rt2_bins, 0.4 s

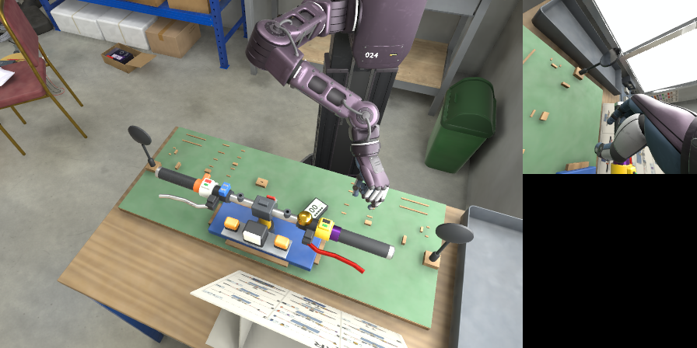R 570 -94 1022, 27 -28 -92, 77 63 3, 21, tips 12 16 104, 12 63 105, 5 36 62, -9 34 55, -18 33 49. Base. Camera 1015 -285 1725, -59 -7 -80, -5 100 -5

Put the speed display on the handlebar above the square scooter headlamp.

0 114 106 106 141 136 38 189 128 128 128 128 128 128 128 128 128 128 128 128 128 128 128 128 128 128
